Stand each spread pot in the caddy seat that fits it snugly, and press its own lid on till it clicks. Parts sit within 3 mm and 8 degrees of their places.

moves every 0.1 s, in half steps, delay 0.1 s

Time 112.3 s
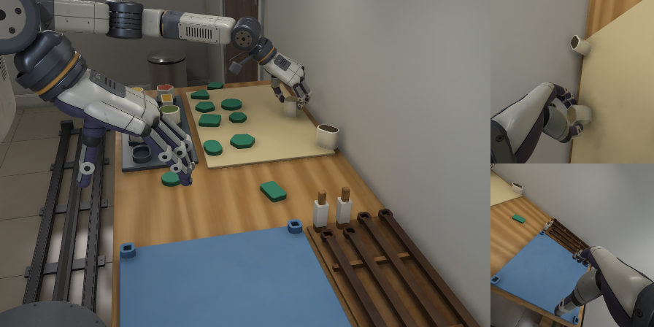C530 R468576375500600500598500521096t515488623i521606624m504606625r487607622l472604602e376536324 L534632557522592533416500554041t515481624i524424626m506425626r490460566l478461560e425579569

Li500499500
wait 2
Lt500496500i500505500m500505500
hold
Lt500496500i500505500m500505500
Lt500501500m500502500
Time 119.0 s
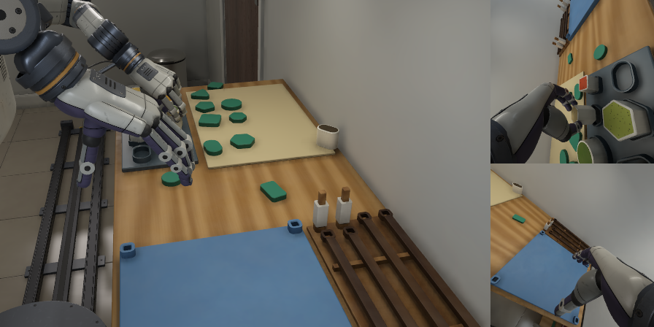C530 R468576375500600500598500521096t515488623i521606624m504606625r487607622l472604602e376536324 L458623521536588530429506570030t516475624i524429625m506431625r490457556l478458551e383577596

L496504499503494488500
L496504499504494489500
L498512500
L500518500
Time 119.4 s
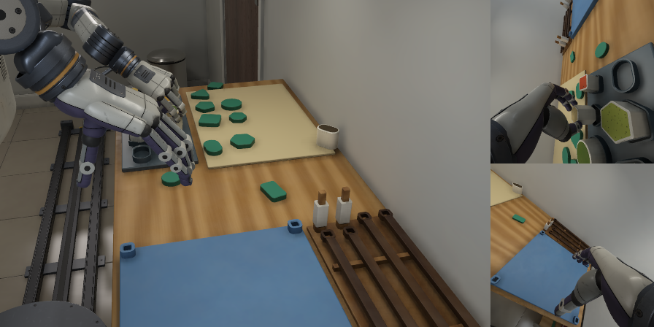C530 R468576375500600500598500521096t515488623i521606624m504606625r487607622l472604602e376536324 L458624521542585533427510567030t516475624i524429625m506431625r490457556l478458551e382580596

L500522500
L498524500500500500500
L500530500
L502534502t505461484i498522493m500518493
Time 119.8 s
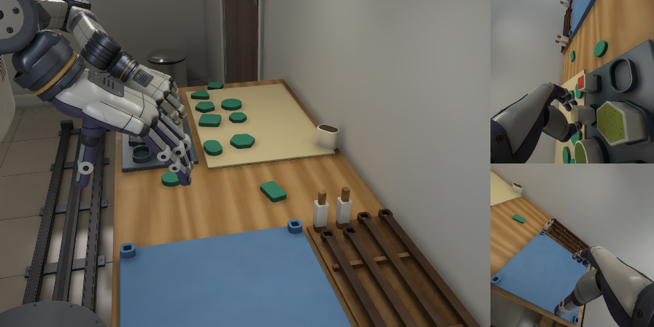C530 R468575375500600500598500521096t515488623i521606624m504606625r487607622l472604602e376536324 L457626521544583534427511567030t515476623i524430625m505431624r490457556l478458551e381582595

hold
hold
hold
hold
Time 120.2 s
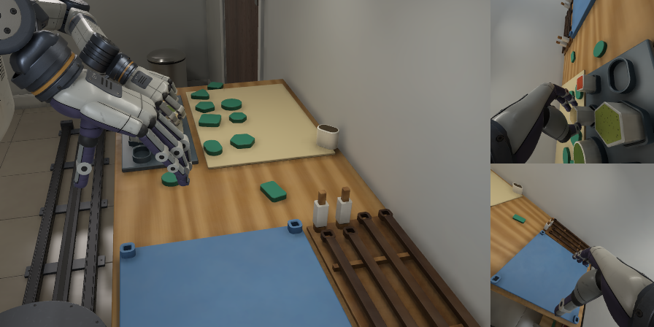C530 R468576375500600500598500521096t515488623i521606624m504606625r487607622l472604602e376536324 L457626521545583533427512568030t512477624i524431625m504432624r490457556l478458551e381582595

L503520505
L503512505
L505498505
L503488503
L502484502
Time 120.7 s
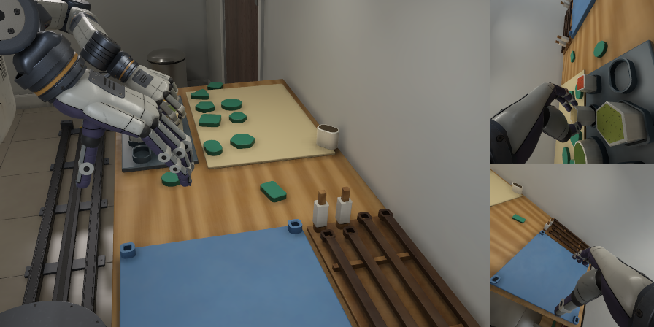C530 R468576375500600500598500521096t515488623i521606624m504606625r487607622l472604602e376536324 L458625521543584533427511567030t513476624i525431625m505432625r490457556l478458551e381582595

L500484500
L500490500
hold
hold
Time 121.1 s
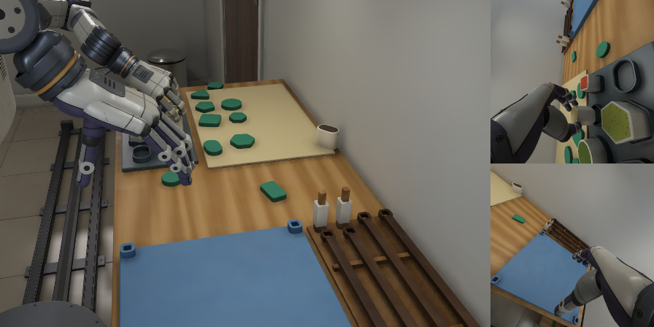C530 R468576375500600500598500521096t515488623i521606624m504606625r487607622l472604602e376536324 L458623521542584533427510567030t513476624i525430625m505432625r490457556l478458551e382580596

hold
hold
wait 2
L498500500498498500500
L498502500496494499500e502498500
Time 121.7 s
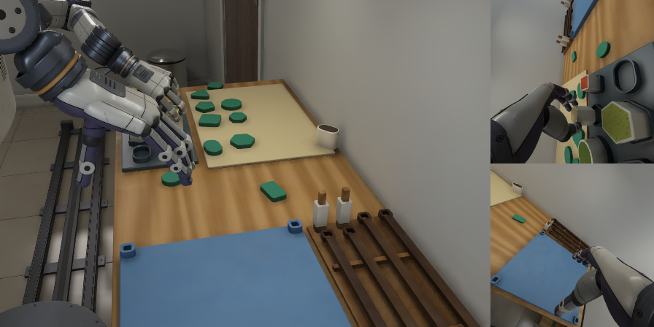C530 R468576375500600500598500521096t515488623i521606624m504606625r487607622l472604602e376536324 L458623521542584533427510567030t513476624i525430625m505431625r490457556l478458551e382580596

L498502500497492497500t506462484i496521493m500519491
L500504498497494497500
L498514498
L500522500500498500500
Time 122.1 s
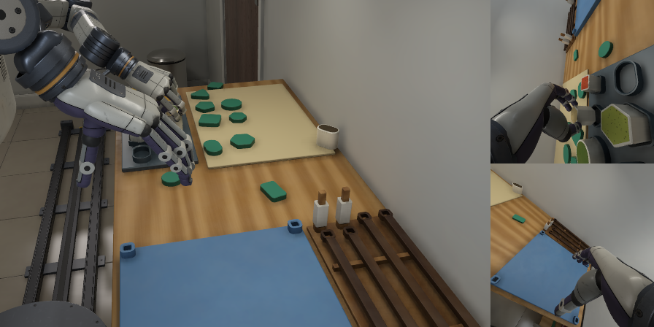C530 R468576375500600500598500521096t515488623i521606624m504606625r487607622l472604602e376536324 L458624521542585533424513564030t513476624i524430625m505432625r490457556l478458551e382581595

L500524500
L500522500
L500528502
L502532502
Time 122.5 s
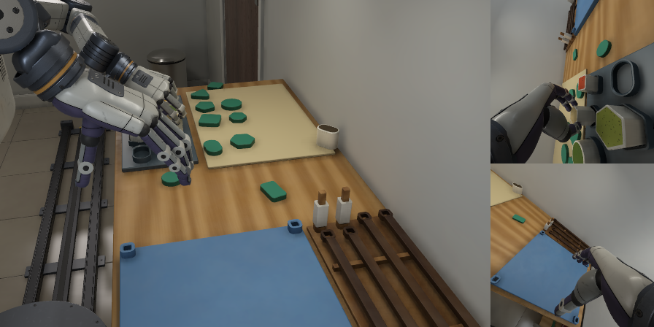C530 R468575375500600500598500521096t515488623i521606624m504606625r487607622l472604602e376536324 L457626521543584534424514563030t513477624i524431625m505432624r490457556l478458551e382583595

Lt507460484m501517494
L503530505
hold
hold
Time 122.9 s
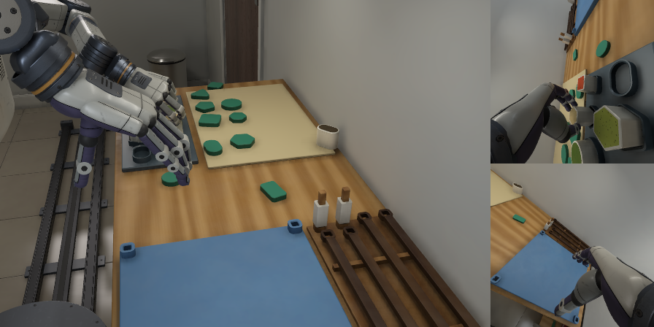C530 R468576375500600500598500521096t515488623i521606624m504606625r487607622l472604602e376536324 L457626521544583533424515563030t511477623i523432625m506432623r490457556l478458551e382583595

L505520505
L503510505
L505498503
L503486503
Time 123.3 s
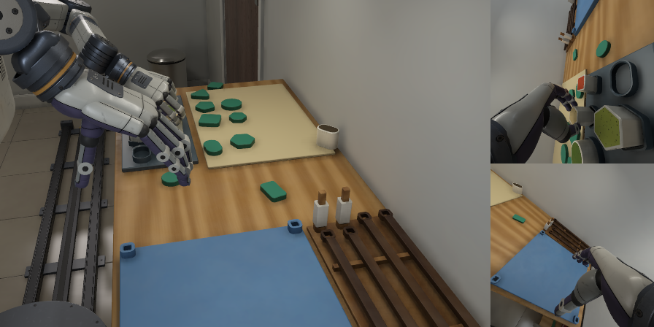C530 R468576375500600500598500521096t515488623i521606624m504606625r487607622l472604602e376536324 L457626521543584533424514563030t511477623i524432625m506432624r490457556l478458551e382583595

L502482502
L500484502m499519492
L500490500
hold
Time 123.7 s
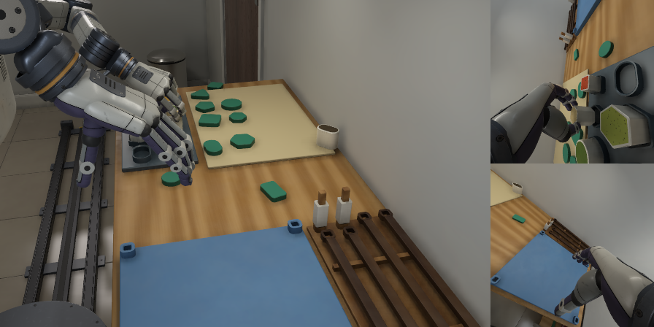C530 R468576375500600500598500521096t515488623i521606624m504606625r487607622l472604602e376536324 L457623521542585533424513563030t511476623i524431625m507431625r490457556l478458551e382581595

hold
hold
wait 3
L500502500498502502500
L498502500497504505500
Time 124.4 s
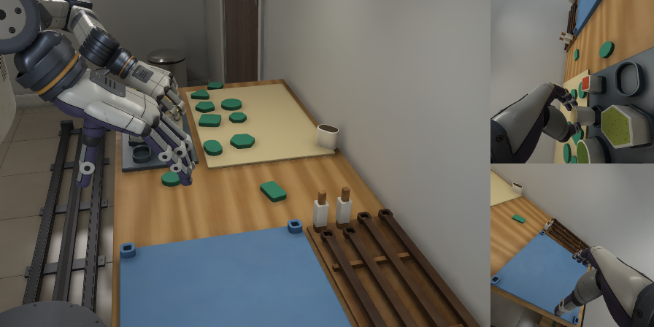C530 R468576375500600500598500521096t515488623i521606624m504606625r487607622l472604602e376536324 L458623521542585533424512563030t511476623i524431625m507431625r490457556l478458551e383581595

L500502500496504507500
L500502500496504507500
L500512500
L498520500498502502500
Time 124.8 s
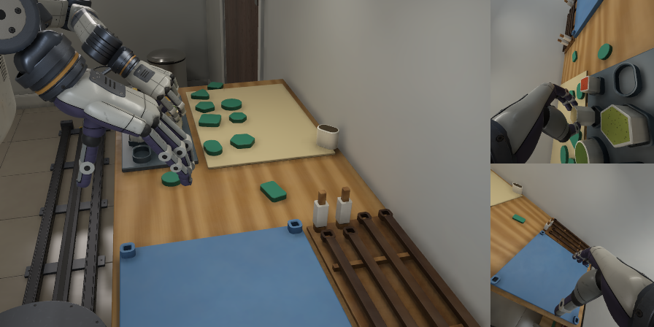C530 R468576375500600500598500521096t515488623i521606624m504606625r487607622l472604602e376536324 L457624521539587530425511565030t511476623i524431625m507431625r490457556l478458551e382580596

L498524500
L500522502
L502520500
L500518500
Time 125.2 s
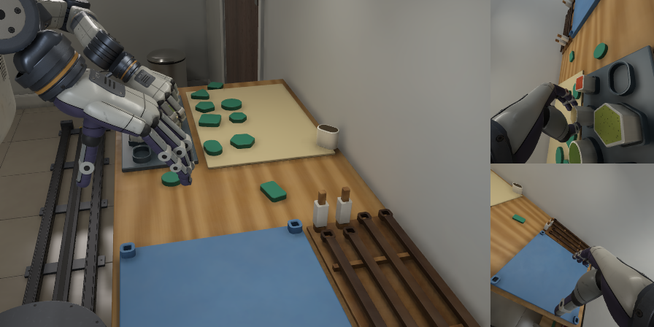C530 R468576375500600500598500521096t515488623i521606624m504606625r487607622l472604602e376536324 L457628521539588529425511566030t511476623i524431625m507431625r490457556l478458551e381581596

hold
L502510500
hold
hold
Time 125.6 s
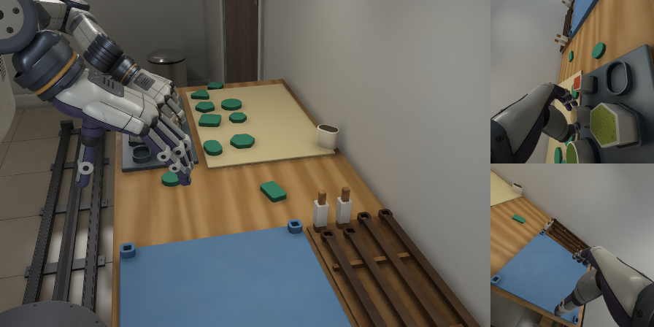C530 R468576375500600500598500521096t515488623i521606624m504606625r487607622l472604602e376536324 L457629521539587529426512566030t510476623i524431625m506431625r490457556l478458551e381582596

L502506502t510462485m499519491
L502504502t507470491i498516496m499515494
Lt502489498i499505499m500505498
Lt499501500i500499500m500499500
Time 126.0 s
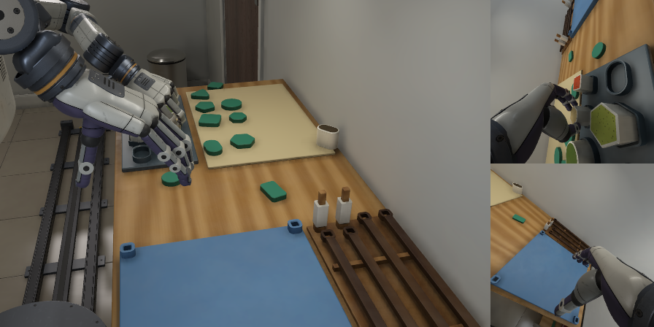C530 R468576375500600500598500521096t515488623i521606624m504606625r487607622l472604602e376536324 L457629521539587529426512566030t511476624i524431625m506431625r490457556l478458551e380582596

Lt499503500i500497500m500496501
Lt500504500i500495500m500494501
L502502500t502507500i499492500m500490501r500502504l500502503
Lt504506500i499495500r500501504l501503505
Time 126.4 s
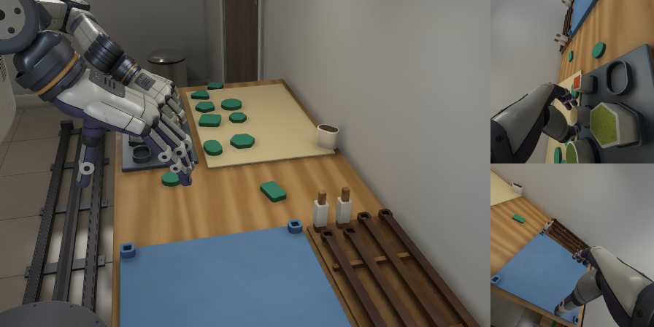C530 R468576375500600500598500521096t515488623i521606624m504606625r487607622l472604602e376536324 L457629521539587529425511566037t510480624i524428625m506428625r490457556l478458551e380582596

Lt504503501m500498500r500502507l501502506
L500498500t502499501
L500488500t501498500r500500504l500500504
L504474499t501505500i500494500m500494500r500500502l500500502
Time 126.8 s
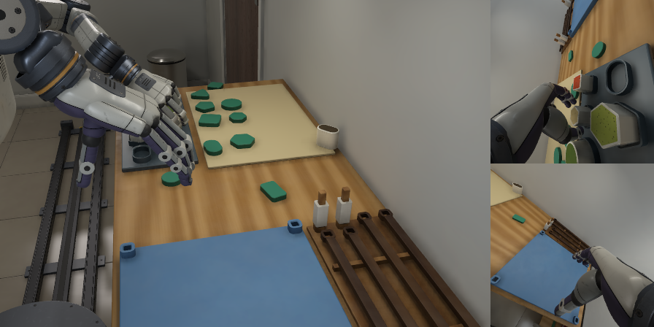C530 R468576375500600500598500521096t515488623i521606624m504606625r487607622l472604602e376536324 L457629521539588529425511566048t514485624i523423625m506422625r490460562l479461557e381582596

L525462497t501510500i500490500m500490500r500500502e525482497
L552462495502502500500l501500501e545482491
L583474493504510501500t500505500r500500502
L602488491506518499500r500500501
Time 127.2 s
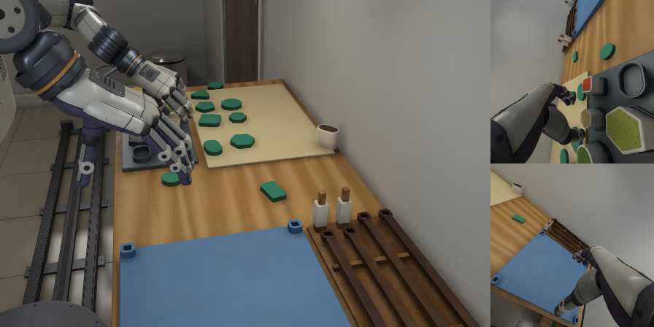C530 R468576375500600500598500521096t515488623i521606624m504606625r487607622l472604602e376536324 L464622520539587529426510567064t515493625i523414625m506414625r490459565l479461559e388579594

L615496490507520497500
L617498488507520497500
L617500488505518497500
L617500488505518497500e574486459
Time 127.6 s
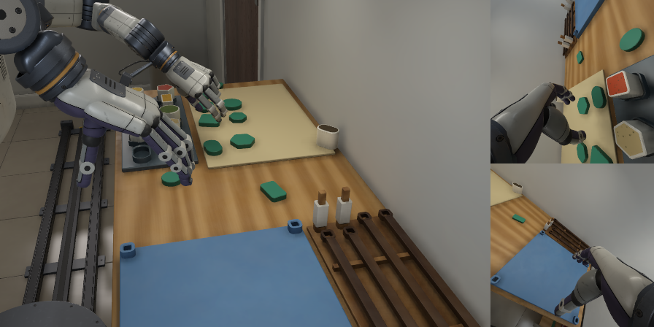C530 R468576375500600500598500521096t515488623i521606624m504606625r487607622l472604602e376536324 L487621518543586528436507576066t515494624i523413625m506413625r490459566l479461560e402578588

L617500490504518499500
L619500491507518497500
L617502490505518497500
L615502488505518497500
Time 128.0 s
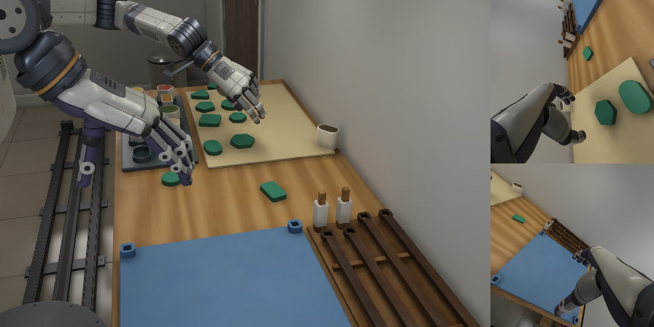C530 R468576375500600500598500521096t515488623i521606624m504606625r487607622l472604602e376536324 L510621516547584526445505584066t515494624i523413625m506413625r490459566l479461560e417575578

L615504490505518497500
L617504488507518497500
L615508490507516497500
L608508490507514497500
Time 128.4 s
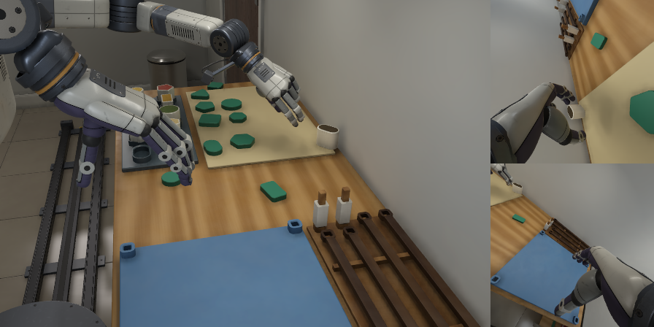C530 R468576375500600500598500521096t515488623i521606624m504606625r487607622l472604602e376536324 L531622515550583523455503589066t515494624i523413625m506413625r490459566l479461560e427574567

L588512492504512499500
L565510493502510498500
L540510496502508498500
L523506499
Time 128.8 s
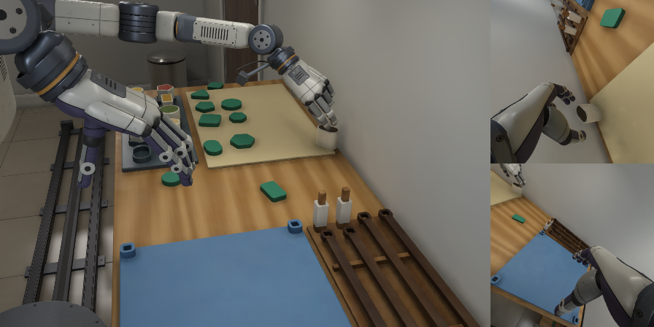C530 R468576375500600500598500521096t515488623i521606624m504606625r487607622l472604602e376536324 L549623513553582521463500593066t515494624i523413625m506413625r490459566l479461560e438576548

L510504500
hold
hold
hold
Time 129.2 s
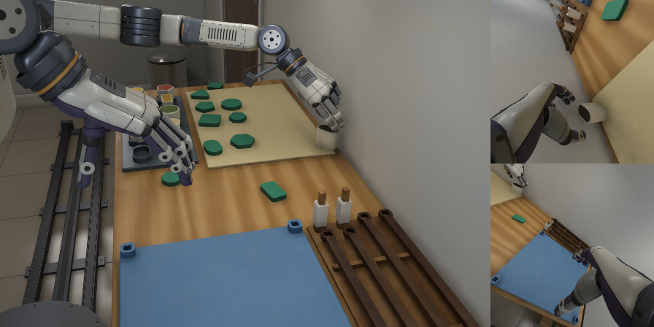C530 R468576375500600500598500521096t515488623i521606624m504606625r487607622l472604602e376536324 L552624513554582520465500594066t515494624i523413625m506413625r490459566l479461560e441576542

hold
L498512500
L498526498
L498538498
L500540498
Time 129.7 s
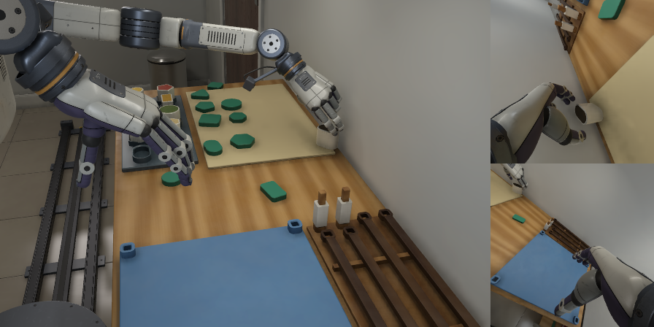C530 R468576375500600500598500521096t515488623i521606624m504606625r487607622l472604602e376536324 L552627512554582521464500593066t515494624i523413625m506413625r490459566l479461560e440578542

L500532498
L500522498
L500508500
hold
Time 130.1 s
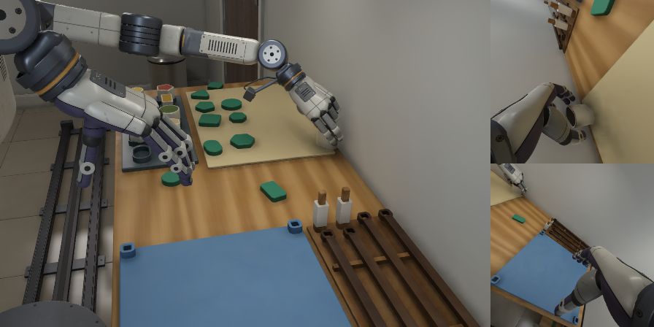C530 R468576375500600500598500521096t515488623i521606624m504606625r487607622l472604602e376536324 L552633512554582521464500593066t515494624i523413625m506413625r490459566l479461560e440581539

hold
hold
Lt500488500i500512500m500512500
hold
Lt500489500i500511500m500512500
